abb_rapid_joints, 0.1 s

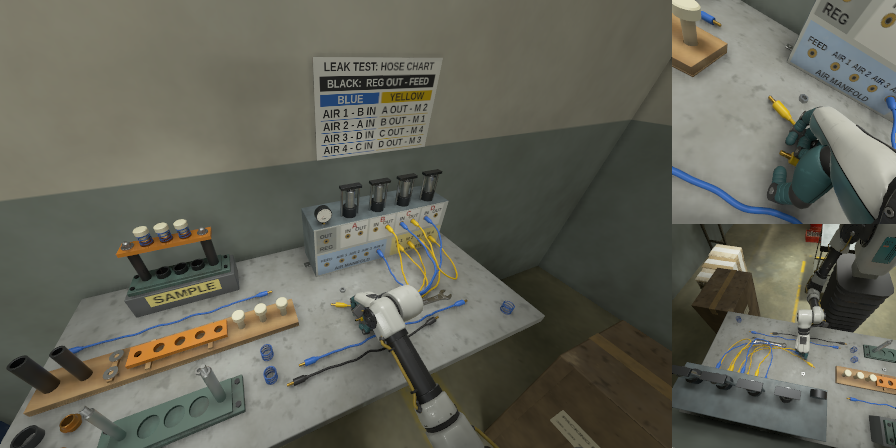R joints 4 17 108 24 -72 11, 469 -267 840, 0 21 -98, 100 -2 0, 18, tips 17 23 107, 17 70 108, 6 44 74, -10 40 66, -21 39 59. Torso joints 379. Base. Head -22 33. Camera 83 -37 1500, 77 -31 -56, -38 -93 1
MoveAbsJ [4.2,16.8,108.2,23.7,-72.3,11.1], vmax, fine, tool0;
g_MoveTo 18.3;
Set_thumb [17.0,23.5,106.8];
Set_index [16.9,69.9,107.8];
Set_middle [6.3,43.7,74.1];
Set_ring [-9.9,39.8,66.0];
Set_little [-21.2,39.2,59.2];
Set_torso [378.9];
Set_base [0.0,0.0,0.0];
Set_head [-22.0,33.1];

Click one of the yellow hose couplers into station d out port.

MoveAbsJ [1.5,17.4,110.4,23.7,-71.3,11.8], vmax, fine, tool0;
Set_thumb [16.6,23.0,107.0];
Set_middle [6.3,43.8,73.4];
Set_ring [-10.0,39.7,66.1];
Set_little [-20.9,39.0,59.3];
Set_base [0.0,-0.1,0.0];
